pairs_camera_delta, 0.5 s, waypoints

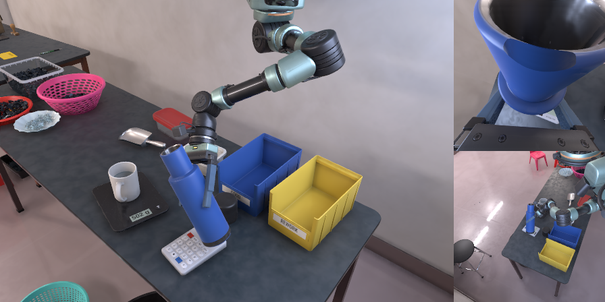R -76 120 817, -10 97 -23, -73 9 68, 73. Camera 737, 1 -82 -57

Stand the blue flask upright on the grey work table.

position x=+115 y=+66 z=-81 rotation rx=+7.9 ry=-24.6 rz=+10.4 grip=-10
